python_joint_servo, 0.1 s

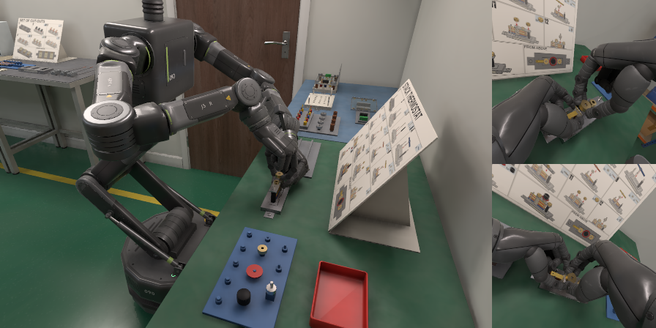R joints 70 58 -68 114 46 -78 64, 510 -270 67, -1 0 -100, 99 -17 -1, 12, tips 15 31 124, 23 58 125, 7 60 126, -9 40 62, -21 40 56. L joints 67 -1 -83 61 91 -17 41, 513 -266 34, -32 -82 -47, -93 36 0, 6, tips 15 -32 124, 15 -61 125, 7 -44 65, -10 -42 57, -21 -41 52. Torso joints 253. Base. Camera 627 -962 491, -25 83 -50, 95 30 1
right.servo_j([1.221, 1.021, -1.195, 1.984, 0.807, -1.364, 1.112])
right.gripper.move(0.012)
right.move_thumb(0.015, 0.031, 0.124)
right.move_index(0.023, 0.058, 0.125)
right.move_middle(0.007, 0.060, 0.126)
right.move_ring(-0.009, 0.040, 0.062)
right.move_little(-0.021, 0.040, 0.056)
left.servo_j([1.165, -0.023, -1.452, 1.058, 1.586, -0.291, 0.723])
left.gripper.move(0.006)
left.move_thumb(0.015, -0.032, 0.124)
left.move_index(0.015, -0.061, 0.125)
left.move_middle(0.007, -0.044, 0.065)
left.move_ring(-0.010, -0.042, 0.057)
left.move_little(-0.021, -0.041, 0.052)
torso.move(0.253)
base.move(0.000, 0.000, 0.000)

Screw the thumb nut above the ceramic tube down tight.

right.servo_j([1.222, 0.907, -1.187, 1.965, 0.708, -1.651, 1.454])
right.gripper.move(0.000)
right.move_thumb(0.015, 0.034, 0.124)
right.move_index(0.023, 0.057, 0.124)
right.move_middle(0.007, 0.058, 0.125)
right.move_ring(-0.009, 0.040, 0.061)
right.move_little(-0.021, 0.039, 0.056)
left.servo_j([1.165, -0.023, -1.450, 1.056, 1.590, -0.294, 0.717])
left.gripper.move(0.000)
left.move_thumb(0.015, -0.040, 0.123)
left.move_index(0.016, -0.056, 0.124)
left.move_ring(-0.010, -0.043, 0.057)
